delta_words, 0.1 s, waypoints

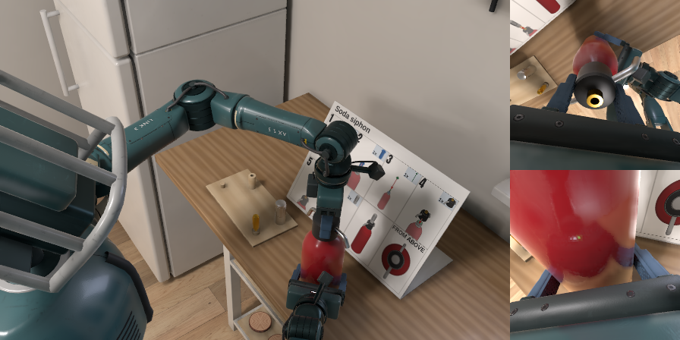R 146 1010 756, 26 32 91, 96 -1 -27, 91. L 141 823 750, -1 100 0, -15 -1 -99, 54. Base. Camera 1075, 0 67 74, 100 0 0

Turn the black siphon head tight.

R right 0 tipaway 0 close 11 L near 1 cw 55 tipright 1 close 12 B500500500
